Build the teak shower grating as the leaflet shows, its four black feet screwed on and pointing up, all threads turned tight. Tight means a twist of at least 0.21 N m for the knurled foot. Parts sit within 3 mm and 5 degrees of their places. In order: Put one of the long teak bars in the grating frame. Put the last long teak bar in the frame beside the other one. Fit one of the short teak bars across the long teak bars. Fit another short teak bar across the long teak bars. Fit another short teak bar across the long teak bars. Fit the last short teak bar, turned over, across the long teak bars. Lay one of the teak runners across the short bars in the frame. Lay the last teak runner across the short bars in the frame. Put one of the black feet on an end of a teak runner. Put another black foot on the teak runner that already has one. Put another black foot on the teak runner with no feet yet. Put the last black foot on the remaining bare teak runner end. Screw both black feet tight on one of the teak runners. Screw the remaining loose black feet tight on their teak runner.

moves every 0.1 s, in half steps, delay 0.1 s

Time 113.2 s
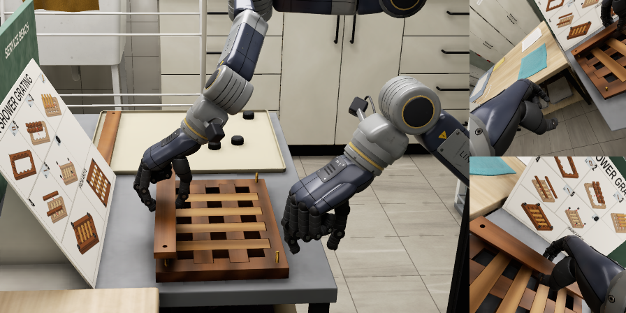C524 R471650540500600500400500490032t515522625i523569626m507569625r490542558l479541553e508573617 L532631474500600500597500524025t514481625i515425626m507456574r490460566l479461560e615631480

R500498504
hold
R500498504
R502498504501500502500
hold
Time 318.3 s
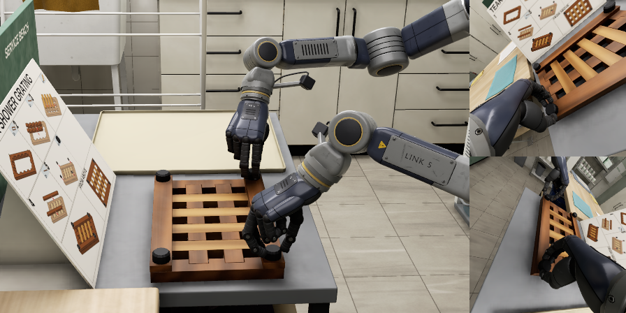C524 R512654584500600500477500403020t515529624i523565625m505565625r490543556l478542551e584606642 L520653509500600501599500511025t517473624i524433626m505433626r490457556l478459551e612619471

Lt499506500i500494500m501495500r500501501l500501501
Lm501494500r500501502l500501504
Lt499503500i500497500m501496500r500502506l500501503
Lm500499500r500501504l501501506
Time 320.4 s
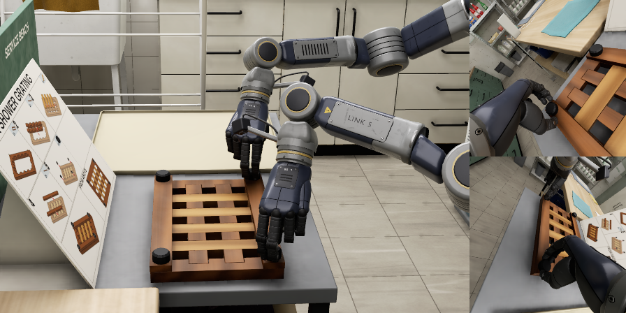C524 R512654584500600500477500403020t514530624i523565625m506566625r490543556l478542551e584606642 L520653509500600500527500596035t516478624i524429626m506428626r490460566l479461560e594613494

Lt499489500i500507499m500512499
Lt500496499i499505498m499502498r500500499
Lt502480492i498511495m499508494r500500497l500500498
Lt504467485i497518493m499515492
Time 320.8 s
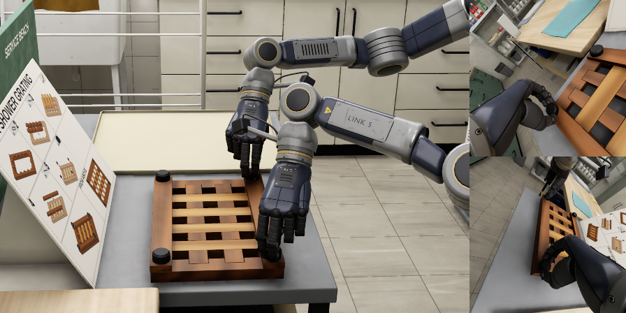C524 R512654584500600500477500403020t514529624i523565625m506565625r490543556l478542551e584606642 L520653509500600499527500596023t515472625i524434626m506434626r490460566l479461560e594613494

Lt504465483i497520492m500517492r500500497l501500497
Lt504464483i496523492m500519492r500500497
Lt504465484r500500497l501499498
Lr500500497l501500498
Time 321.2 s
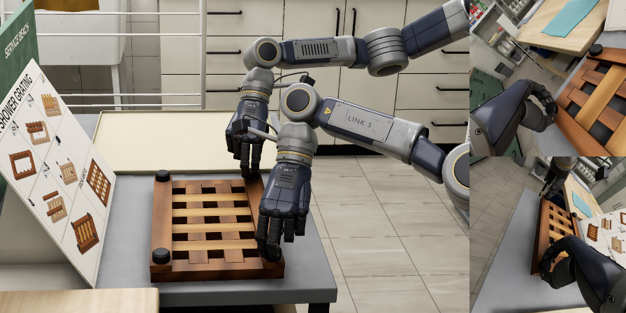C524 R512654584500600500477500403020t514529624i523564625m506566625r490543556l478542551e585606642 L520653509500600499527501596020t516470624i525435626m506434625r490460562l479461556e594613494

Lr500500497l500500498
R504496498500506500500t505537482
R504498498500520500500 Lt503464483r500499498l500500498
R504498500500532500500
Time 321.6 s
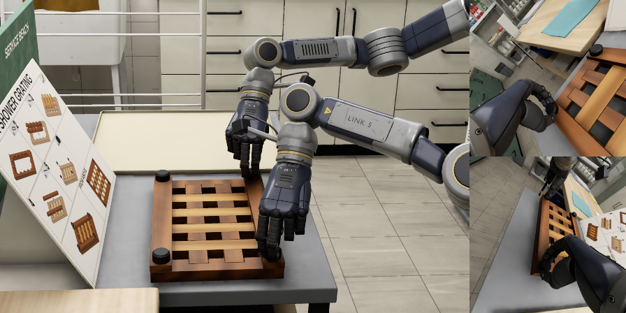C524 R512654584500600500473500404020t513529624i523564625m506566625r490543556l478542551e586608643 L520653509500600499527501596020t516470624i524435626m506435625r491460559l479460554e594613494

R504496500500536500500
R502496499500536500500 Lr499499498l500499499
R502496499500536500500
R502496499501532502500t508537483e508504509
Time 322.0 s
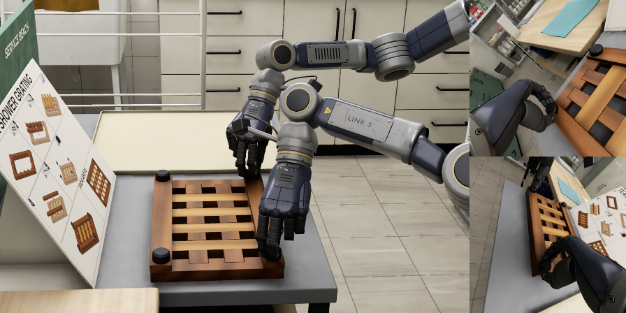C524 R512654584500600500448500414020t512530624i523564625m507566625r490543556l478542551e590611646 L520653509500600499527501596020t516470624i524435626m506435625r490458557l479460552e594613494

Lr500498499l500499499
R502496499500504500500
hold
hold
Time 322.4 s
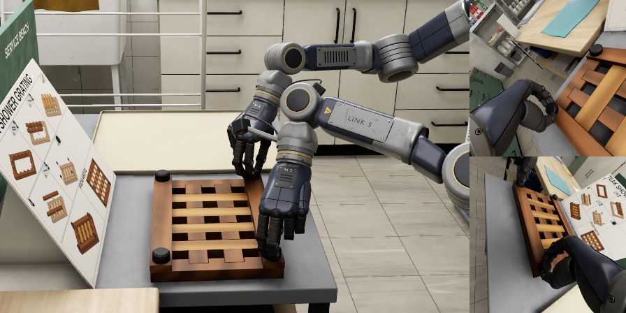C524 R512654584500600500439500420020t512530624i523564625m507566625r490543556l478542551e591611647 L520653509500600499527501596020t516470624i524435626m506435625r490457556l478459551e594613494

Rt509537482
hold
R502494499
hold
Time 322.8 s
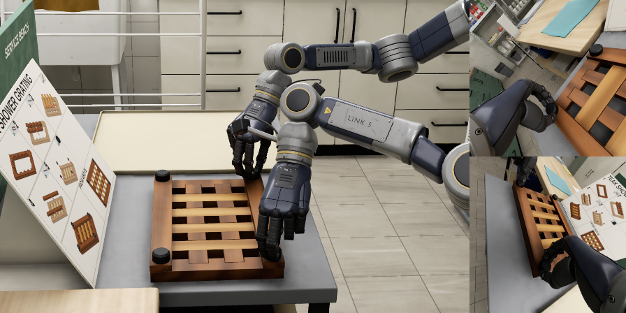C524 R512654584500600500440500420021t514530624i523564625m507566625r490543556l478542551e591611647 L520653509500600499527501596020t516470624i524435626m506435625r490457556l478459551e594613494

hold
R504494498500518500500
R504494498500536500500
R504494498500542500500
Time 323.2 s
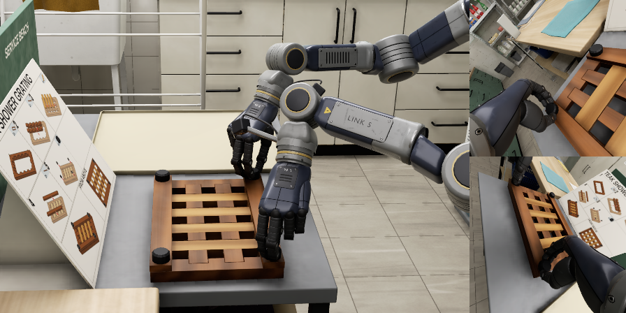C524 R512653584500600500430500429021t513530624i523564625m507566625r490543556l478542551e592613647 L520653509500600499527501596020t516470624i524435626m506435625r490457556l478459551e594613494

R502494499501540502500
R502494499501526502500
hold
Rt510537482i497479492m499482493
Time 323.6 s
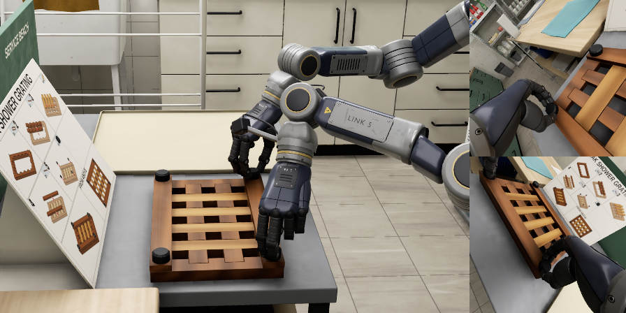C524 R512653584500600500418500443020t513530624i523564625m507566625r490543556l478542551e594615647 L520653509500600499527501596020t516470624i524435626m506435625r490457556l478459551e594613494

hold
R502494499500502500500
R504496498500518500500
R504496498500534500500
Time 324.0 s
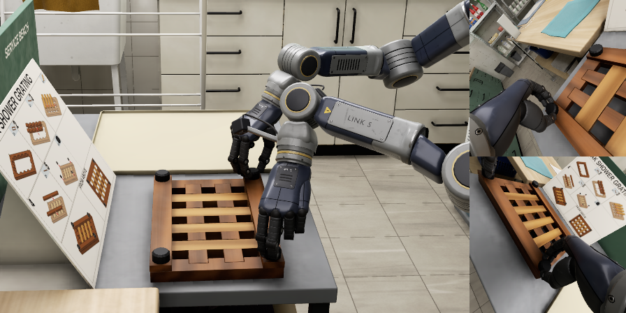C524 R511653584500600500415500448021t513530624i524564625m507566625r490543556l478542551e594615647 L520653509500600499527501596020t516470624i524435626m506435625r490457556l478459551e594613494

R504494498500540500500e497504488
R502494499500540500500
R503496501500526500500t511538482m498482492
R503496501
